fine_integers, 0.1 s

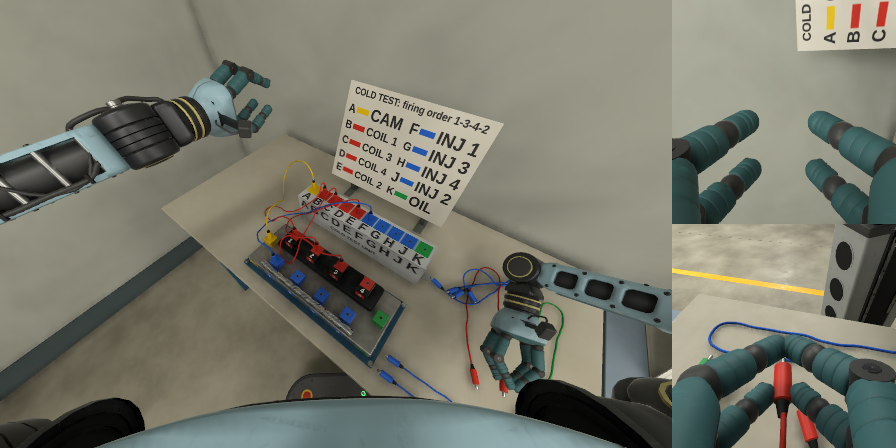R 145 -346 920, -83 33 -45, 38 93 -2, 0, tips 19 -5 130, 19 6 130, -19 11 131, -19 -13 131. L 598 132 1270, 85 -52 -11, -4 15 -99, 30, tips 19 23 131, 19 -24 131, -19 -24 131, -19 23 131. Base. Head -2 52. Camera 128 -4 1459, 61 -2 -79, -4 -100 0
14507,-34635,91993,-4060,-20031,-2252,0,1857,-478,13002,1857,599,13026,-1857,1109,13105,-1857,-1336,13106,59780,13213,126993,-8505,17280,-14600,3005,1852,2266,13088,1857,-2359,13126,-1857,-2353,13148,-1857,2304,13107,0,0,0,-355,9090

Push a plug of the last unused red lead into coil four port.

17026,-31671,97293,-4719,-21365,-1748,0,1857,493,12553,1857,-892,12215,-1857,-743,12240,-1857,499,12314,59787,13229,126976,-8513,17281,-14603,3058,1852,2319,13086,1857,-2398,13121,-1857,-2306,13101,-1857,2306,13138,16,-4,3,-343,9090
